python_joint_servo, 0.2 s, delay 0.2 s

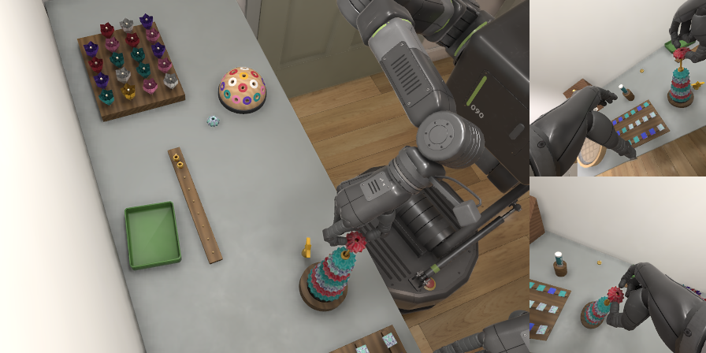R joints 131 6 -97 78 -97 84 -82, 572 60 262, 9 19 -98, 93 -37 1, 18, tips 17 23 107, 17 69 108, 7 43 68, -10 41 60, -21 40 55. L joints 117 57 -70 95 89 -88 29, 534 277 292, -2 -8 -100, -98 20 0, 96, tips 15 12 123, 21 -106 124, 4 -106 125, -13 -107 122, -28 -104 102. Torso joints 183. Camera 901 168 978, -34 -34 -88, -82 56 9
right.servo_j([2.284, 0.096, -1.696, 1.363, -1.693, 1.474, -1.426])
right.gripper.move(0.018)
right.move_thumb(0.017, 0.023, 0.107)
right.move_index(0.017, 0.069, 0.108)
right.move_middle(0.007, 0.043, 0.068)
right.move_ring(-0.010, 0.041, 0.060)
right.move_little(-0.021, 0.040, 0.055)
left.servo_j([2.039, 0.993, -1.230, 1.653, 1.555, -1.541, 0.512])
left.gripper.move(0.096)
left.move_thumb(0.015, 0.012, 0.123)
left.move_index(0.021, -0.106, 0.124)
left.move_middle(0.004, -0.106, 0.125)
left.move_ring(-0.013, -0.107, 0.122)
left.move_little(-0.028, -0.104, 0.102)
torso.move(0.183)

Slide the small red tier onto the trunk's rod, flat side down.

right.servo_j([2.201, 0.198, -1.727, 1.565, -1.837, 1.317, -1.207])
right.gripper.move(0.014)
right.move_thumb(0.017, 0.025, 0.106)
right.move_index(0.018, 0.065, 0.107)
right.move_ring(-0.010, 0.041, 0.061)
left.servo_j([2.036, 0.994, -1.231, 1.654, 1.554, -1.538, 0.511])
torso.move(0.184)
